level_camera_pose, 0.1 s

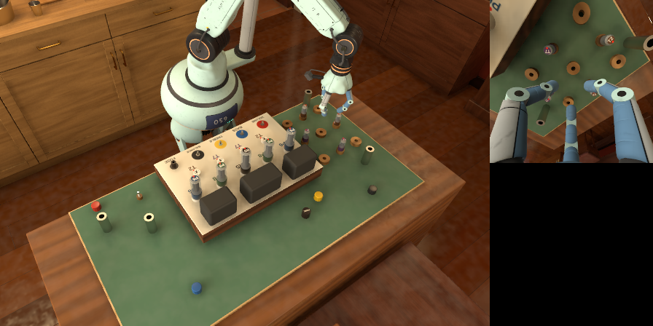R 305 855 962, -1 100 0, 66 1 75, 46, tips 0 -31 147, 27 15 147, -27 15 146. Base. Camera 999, 2 77 64, 100 -3 0
R576714490499600500566501575046t500500500i500500500m500500500 B500500500

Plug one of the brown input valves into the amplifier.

R585719498500600501551499586046t500500499
